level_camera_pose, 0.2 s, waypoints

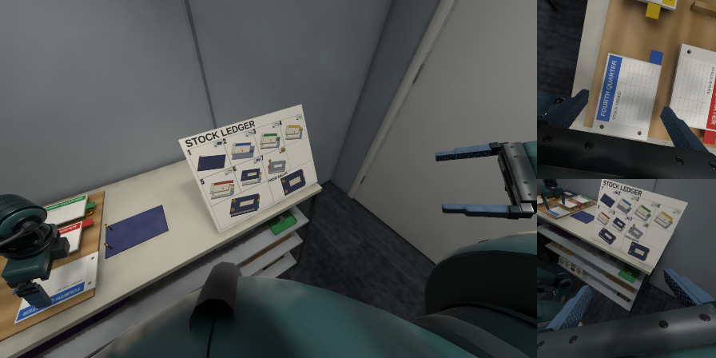R 349 248 247, -74 52 42, 32 -28 90, 110. L -513 457 140, -33 93 -17, -49 -1 87, 110. Base. Camera 520, 0 70 71, 100 0 0
R587562312426552542532472590110 L372614285467593483451499587110 B500500500

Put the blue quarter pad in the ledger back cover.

L375620288467593483451499587110
